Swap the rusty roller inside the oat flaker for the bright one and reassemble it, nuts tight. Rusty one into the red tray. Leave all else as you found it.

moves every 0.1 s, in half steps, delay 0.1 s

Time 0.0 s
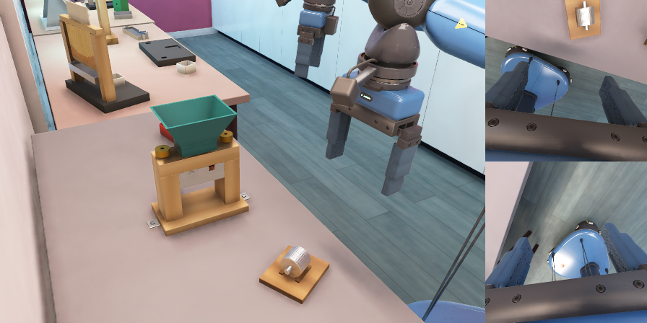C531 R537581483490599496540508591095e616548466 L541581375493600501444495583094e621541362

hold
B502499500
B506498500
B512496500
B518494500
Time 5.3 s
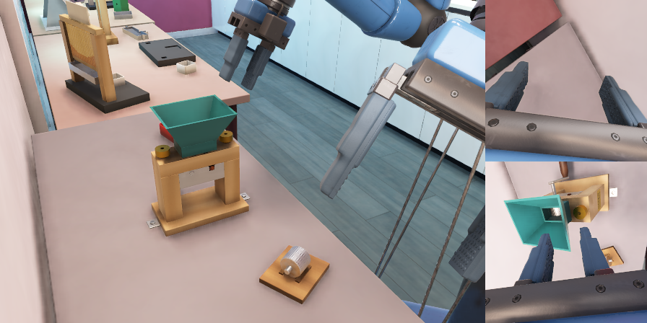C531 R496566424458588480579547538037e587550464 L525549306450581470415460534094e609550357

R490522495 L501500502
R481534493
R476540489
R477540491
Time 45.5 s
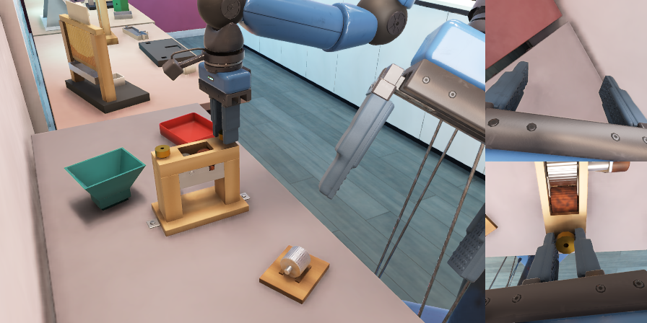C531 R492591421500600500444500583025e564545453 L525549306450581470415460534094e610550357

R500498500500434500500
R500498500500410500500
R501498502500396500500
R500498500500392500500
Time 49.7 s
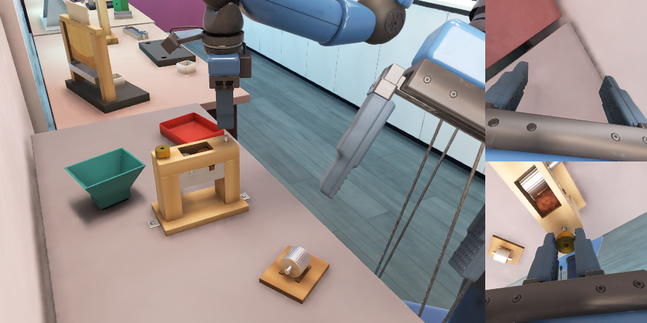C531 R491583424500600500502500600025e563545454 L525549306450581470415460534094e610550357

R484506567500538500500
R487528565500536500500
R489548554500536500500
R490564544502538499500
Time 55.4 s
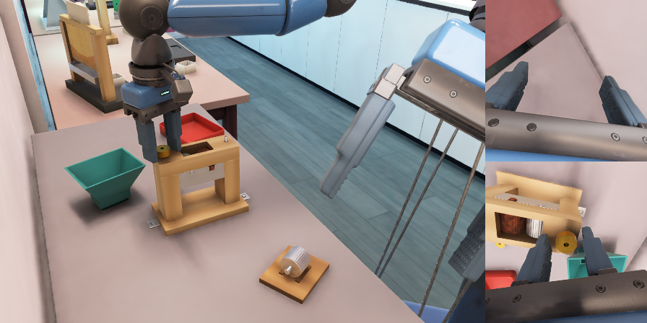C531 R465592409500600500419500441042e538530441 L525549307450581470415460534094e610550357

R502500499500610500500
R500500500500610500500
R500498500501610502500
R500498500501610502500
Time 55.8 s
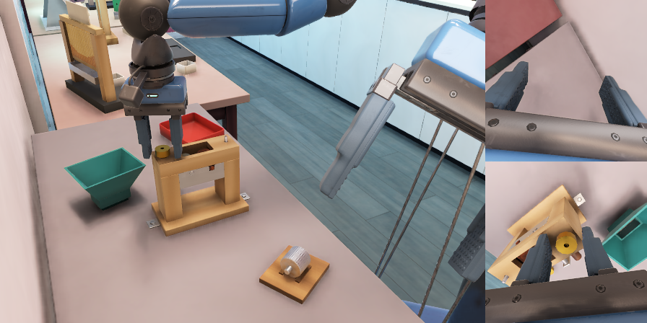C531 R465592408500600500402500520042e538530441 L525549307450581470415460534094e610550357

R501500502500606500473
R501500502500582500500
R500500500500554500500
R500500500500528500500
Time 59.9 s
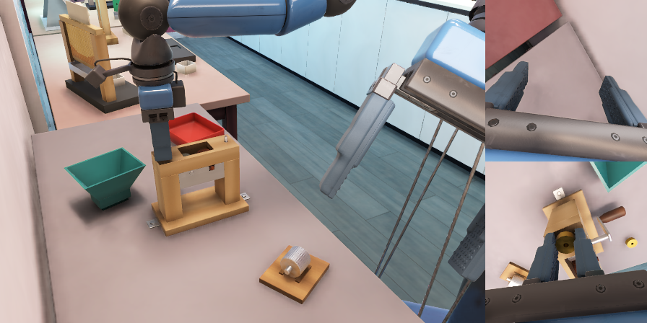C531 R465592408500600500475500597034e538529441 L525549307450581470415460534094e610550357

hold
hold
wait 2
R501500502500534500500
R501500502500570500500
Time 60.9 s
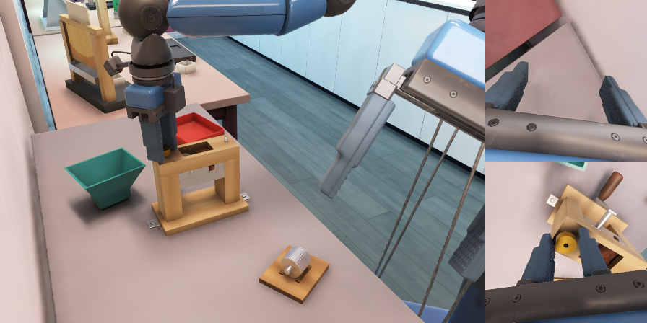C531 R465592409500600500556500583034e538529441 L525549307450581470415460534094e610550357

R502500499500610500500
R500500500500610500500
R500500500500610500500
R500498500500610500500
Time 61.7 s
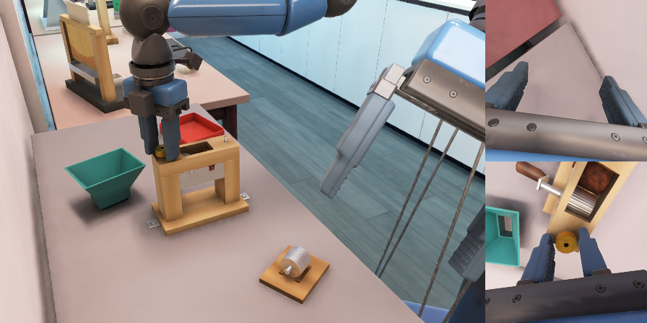C531 R465592408500600500576500436034e538530442 L525549307450581470415460534094e610550357

R500498500500610500500
R501498502500610500500
R501500502500610500500
R500500500500610500500
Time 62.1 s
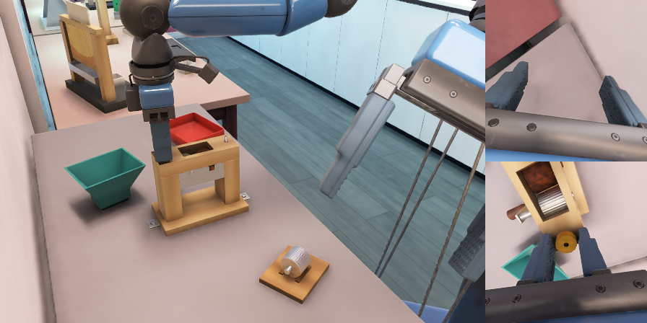C531 R465592409500600500503500400034e538530442 L525549307450581470415460534094e610550357

R500500500500610500500
R500500500500610500500
R500500500500610500500
R500498500498610501500
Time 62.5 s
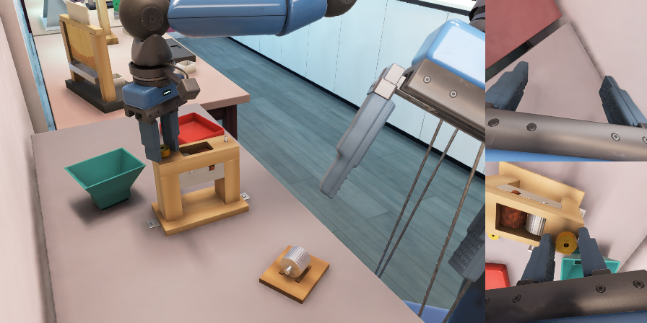C531 R465592409500600500428500431034e538529441 L525549307450581470415460534094e610550357

R502498499498610501500
R503500501500610500500
R500500500500610500500
R500500500500610500500
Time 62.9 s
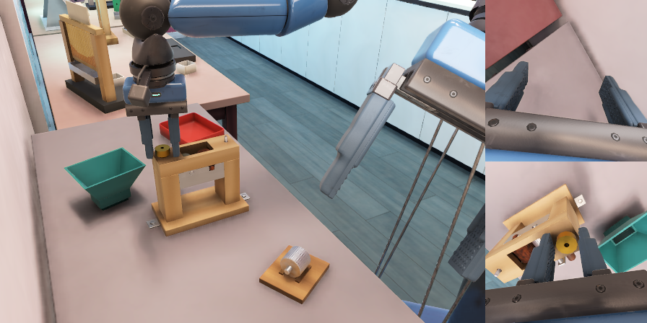C531 R465592408500600500400500507034e538530441 L525549307450581470415460534094e610550357

R500498500500610500500
R500498500500606500481
R500500500500586500500
R501500502500560500500
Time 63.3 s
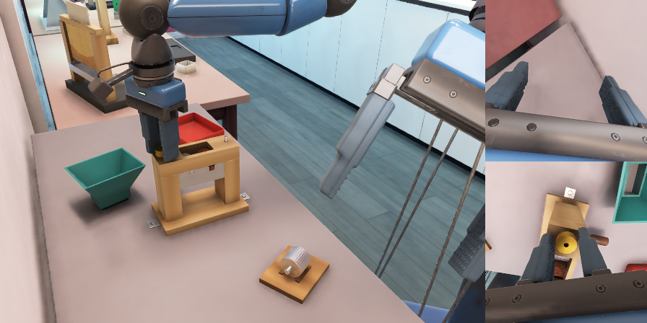C531 R465592408500600500437500577033e538530441 L525549307450581470415460534094e610550357

R500498500500532500500
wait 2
R500500500500500500490
R500500500500500500490
R500500500500494500500
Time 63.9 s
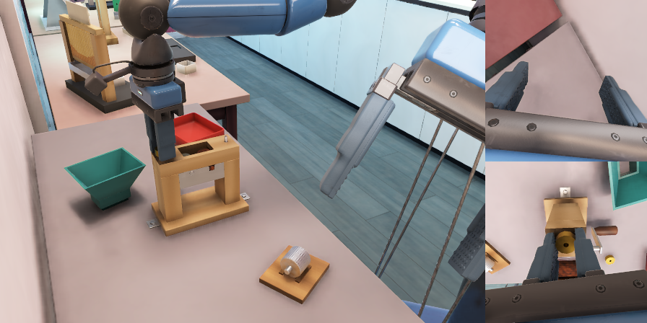C531 R465592409500600500444500583025e538529441 L525549307450581470415460534094e610550357

R500500500500466500500
R500500500500434500500
R500500500500410500500
R500500500500398500500
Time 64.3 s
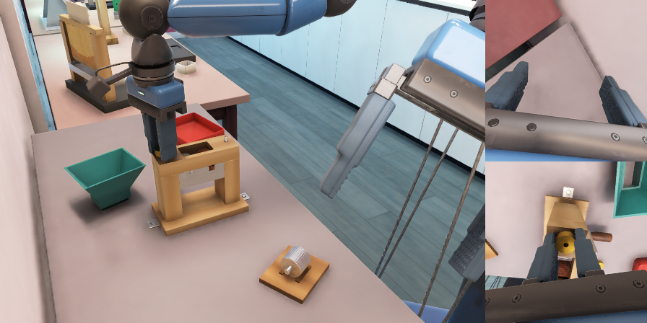C531 R465592409500600500419500559025e538530441 L525549307450581470415460534094e610550357

R500500500500392500500
R500498500500390500500
R500498500500390500500
R500498500500390500500
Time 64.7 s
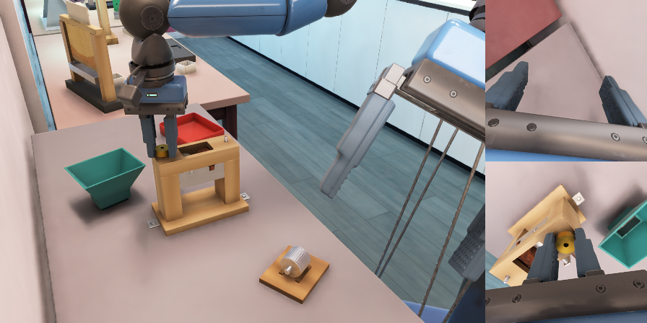C531 R465592409500600500402500481025e538530441 L525549307450581470415460534094e610550357

R500498500500390500500
R500500500500390500500
R500498500500390500500
R500498500500390500500
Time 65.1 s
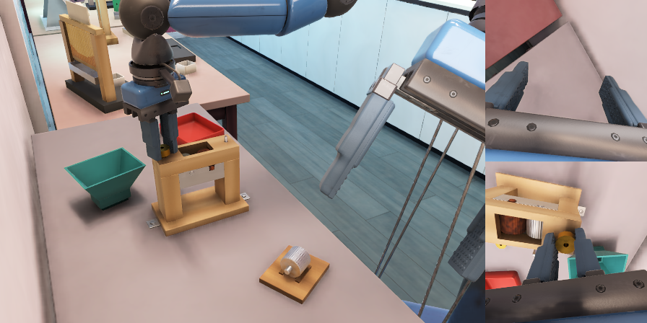C531 R465592408500600500448500414025e538530441 L525549307450581470415460534094e610550357

R502500499500390500500
R502500499500390500500
R500500500500390500500
R501498502500390500500
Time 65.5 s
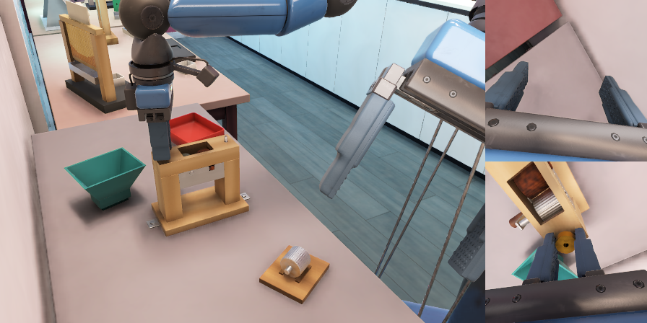C531 R465592408500600500529500404025e538530441 L525549307450581470415460534094e610550357

R501498502500390500500
R501498502500390500500
R501498502500390500500
R501500502500390500500
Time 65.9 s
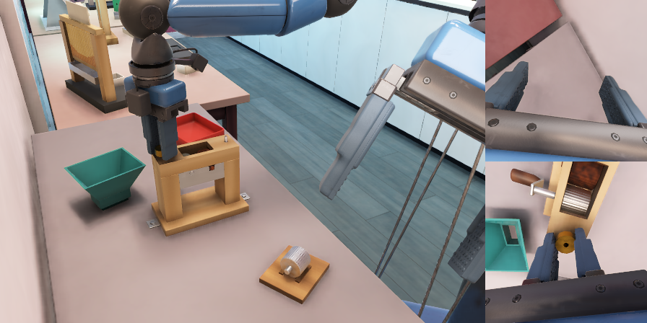C531 R465592408500600500591500458025e538530442 L525550306450581470415460534094e610550357

R500500500500390500500
R500498500500390500500
R500500500500390500500
R501500502500390500500
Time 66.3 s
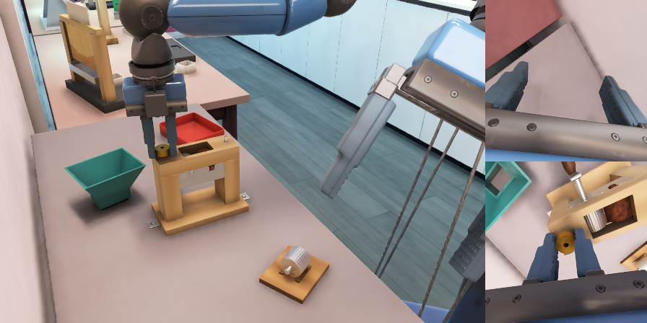C531 R465592408500600500592500539025e538530441 L525549306450581470415460534094e610550357

R501500502500390500500
R501500502500390500500
R500498500500390500500
R500498500500394500510
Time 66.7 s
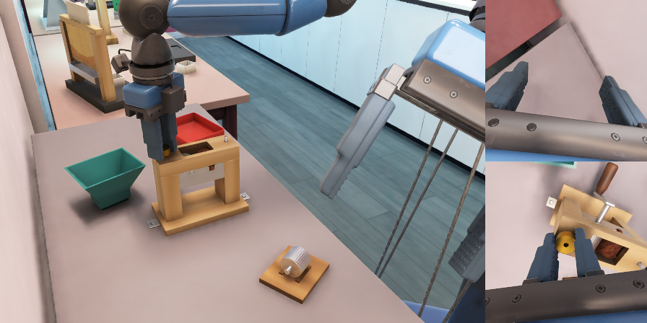C531 R465592408500600500533500594025e538530441 L525549306450581470415460534094e610550357

R500500500500414500509
R500500500500440500500
R500500500500468500500
R500498500
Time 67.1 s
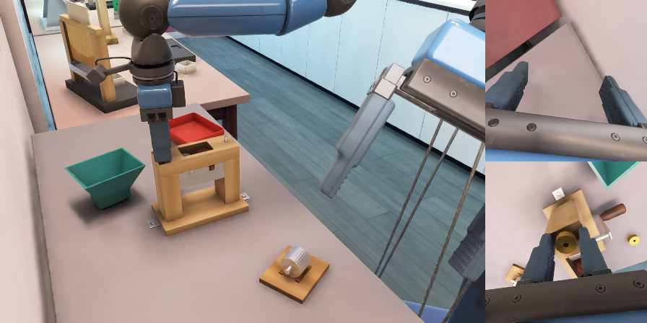C531 R465592408500600500477500597035e538529441 L525549307450581470415460534094e610550357

hold
hold
R501500502500500500500
hold
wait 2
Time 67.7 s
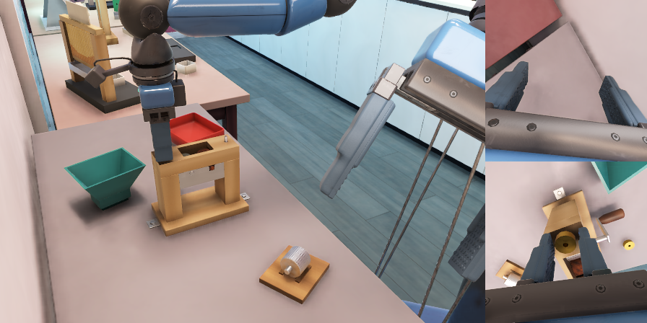C531 R465592409500600500475500597034e538530441 L525549307450581470415460534094e610550357

R500500500500534500500
R500500500500568500500
R500498500500590500500
R502498499500604500500
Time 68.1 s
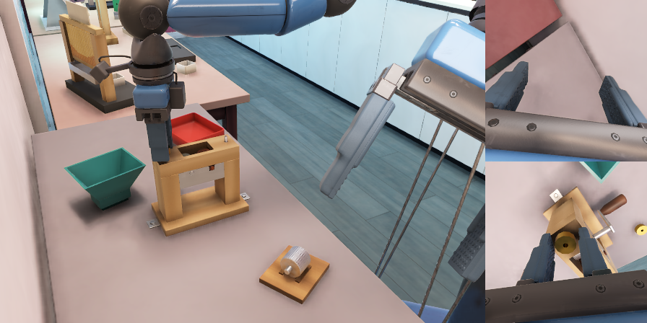C531 R465592409500600500518500598034e538530441 L525549307450581470415460534094e610550357

R502498499500610500500
R500500500500610500500
R500500500500610500500
R500500500500610500500
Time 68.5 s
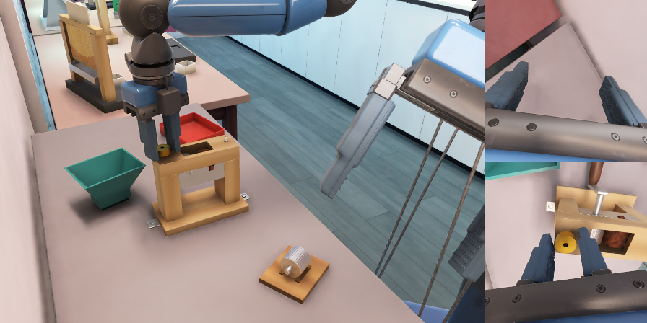C531 R465592408500600500585500552034e538530441 L525549307450581470415460534094e610550357

R500500500500608500500
R500500500500608500500
R500498500500610500500
R500498500500610500500
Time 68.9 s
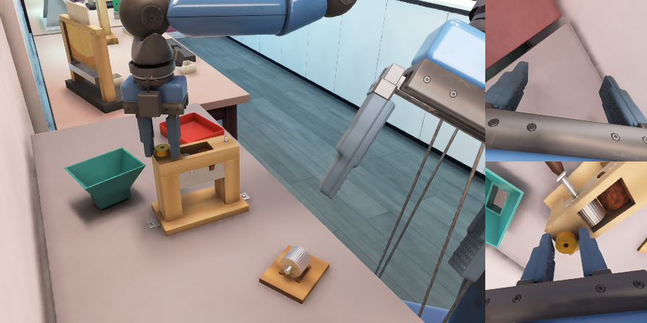C531 R465592408500600500596500472034e538530442 L525549307450581470415460534094e610550357

R500500500500610500500
R501500502500610500500
R500500500500610500500
R500500500500610500500
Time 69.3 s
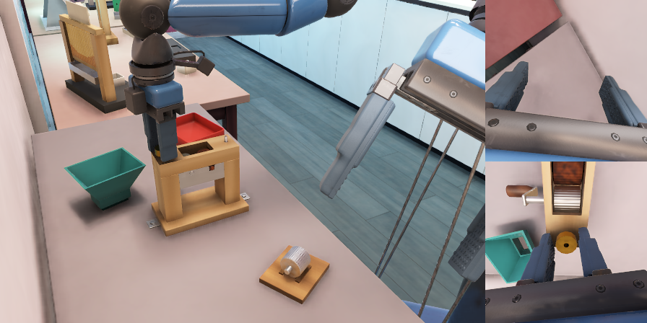C531 R465592409500600500544500410034e538530441 L525549307450581470415460534094e610550357

R502498499500610500500
R502498499500610500500
R500500500500610500500
R501500502500610500500
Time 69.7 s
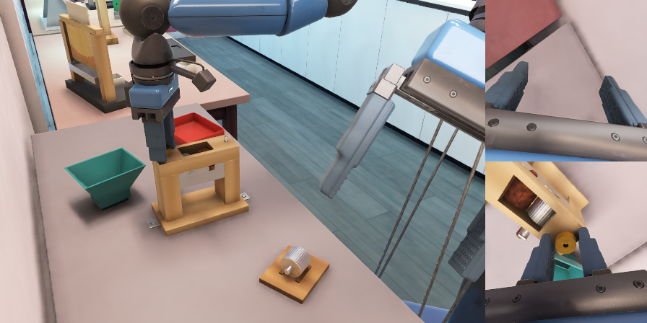C531 R465592408500600500462500407034e538530441 L525549307450581470415460534094e610550357

R501498502500610500500
R500498500498610501500
R500500500498610501500
R500500500500610500500
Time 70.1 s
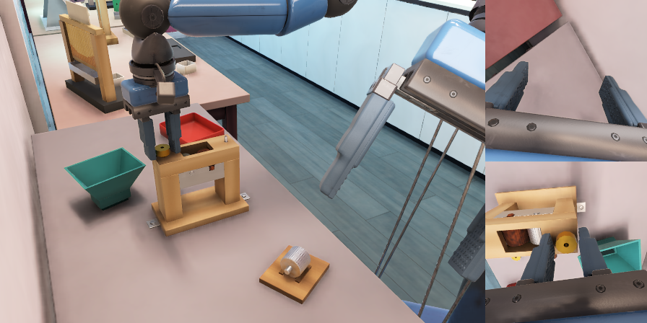C531 R465592408500600500406500466034e538530442 L525549307450581470415460534094e610550357

R500500500500610500500
R500498500500610500500
R500500500500610500500
R500500500500606500481
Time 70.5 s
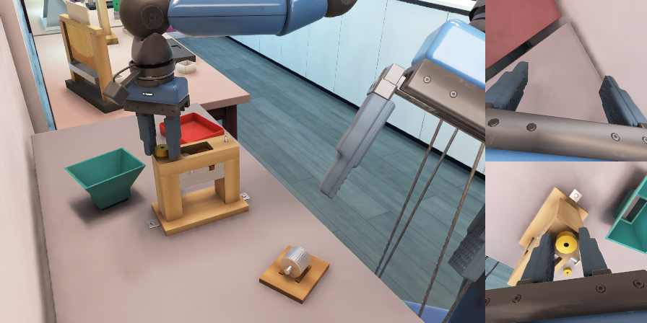C531 R465592408500600500412500547034e538530441 L525549307450581470415460534094e610550357

R500500500500586500500
R500498500500560500500
R500498500500532500500
hold
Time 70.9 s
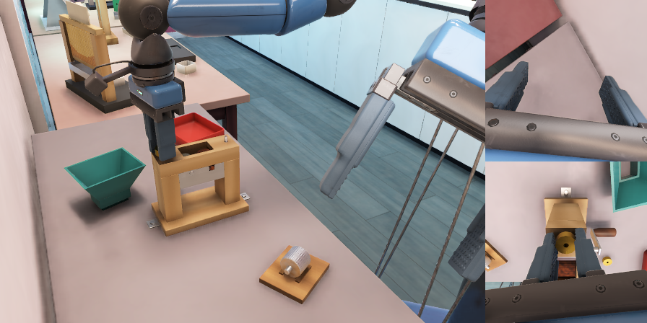C531 R465592408500600500444500583025e538529441 L525549307450581470415460534094e610550357

hold
R501498502500500500490
hold
R501498502500494500500
R500498500500466500500
R500498500500434500500
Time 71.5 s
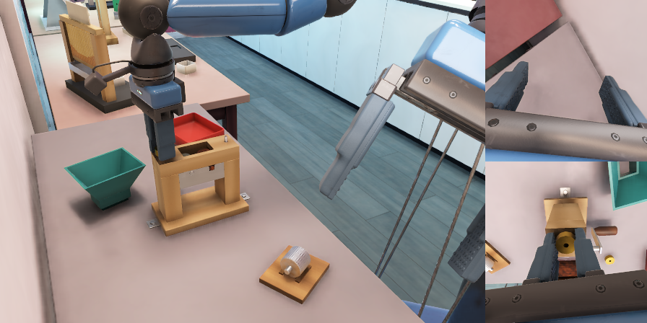C531 R465592408500600500440500580025e538530441 L525549306450581470415460534094e610550357

R500498500500410500500
R500498500500398500500
R501498502500392500500
R501498502500390500500
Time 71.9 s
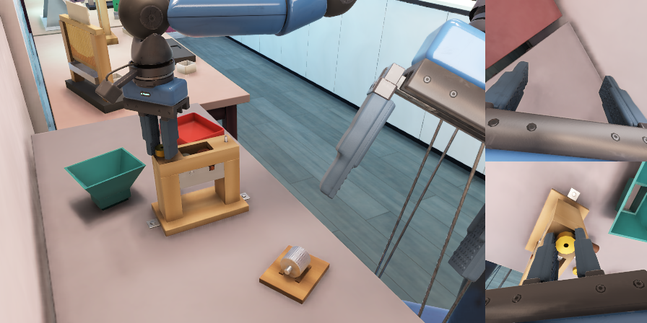C531 R465592408500600500403500522025e538530441 L525549307450581470415460534094e610550357

R501498502500390500500
R500498500500390500500
R500498500500390500500
R500498500500390500500
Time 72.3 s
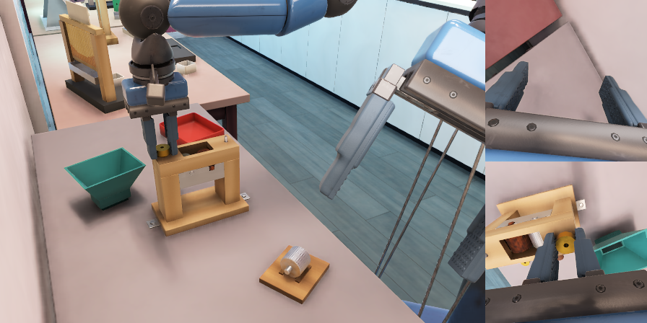C531 R465592408500600500418500443025e538530441 L525549306450581470415460534094e610550357

R500498500500390500500
R500498500500390500500
R500498500500390500500
R500498500500390500500
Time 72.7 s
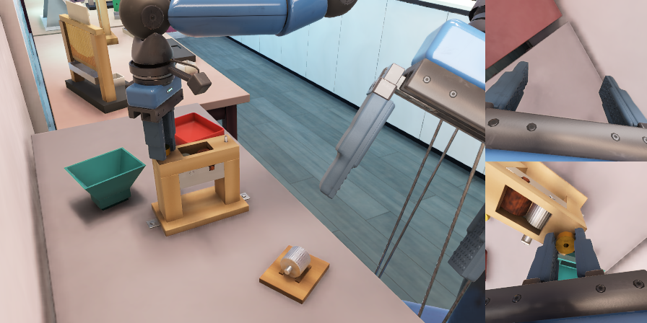C531 R465592408500600500488500401025e538530441 L525549307450581470415460534094e610550357

R500498500500390500500
R500498500500390500500
R500498500500390500500
R500498500500390500500
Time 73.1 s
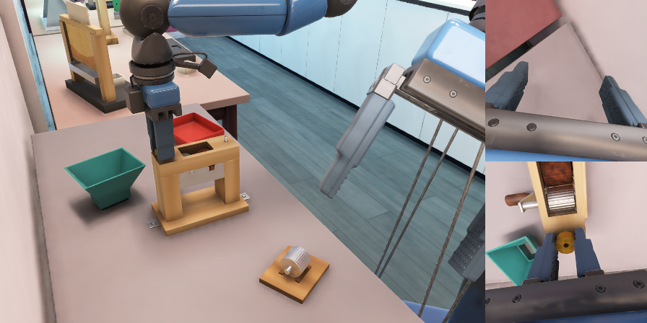C531 R465592408500600500566500424025e538530442 L525549307450581470415460534094e610550357

R500498500500390500500
R500498500500390500500
R500498500500390500500
R500498500500390500500
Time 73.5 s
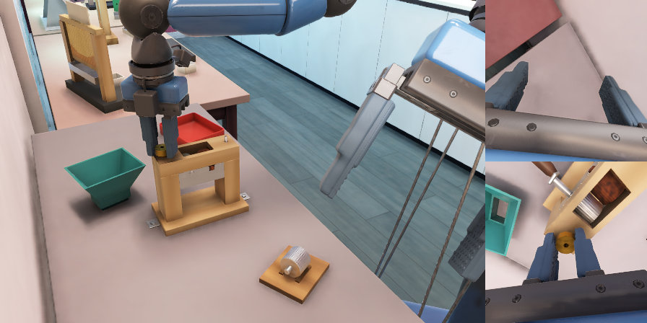C531 R465591409500600500600500498025e538530441 L525549307450581470415460534094e610550357

R500498500500390500500
R502498499500390500500
R502498499500390500500
R502498499500390500500
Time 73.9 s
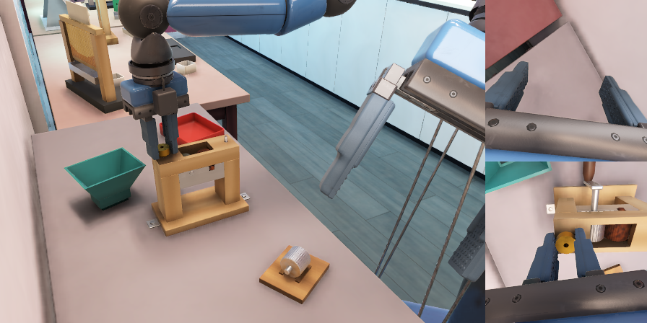C531 R465591408500600500568500573025e538530441 L525549307450581470415460534094e610550357

R500498500500390500500
R500498500500394500510
R500498500500414500509
R500498500500440500500
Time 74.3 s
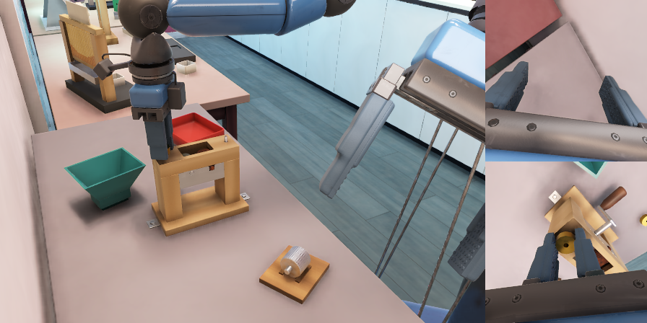C531 R465591408500600500495500600026e537529441 L525549307450581470415460534094e610550357

R503500501500468500500
hold
hold
hold
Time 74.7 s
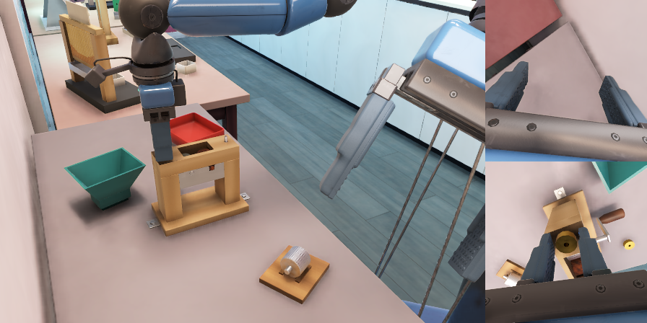C531 R465591408500600500475500597034e538530441 L525549307450581470415460534094e610550357

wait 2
R500498500500532500500
R500498500500568500500
R500500500500592500500
R500500500500604500500
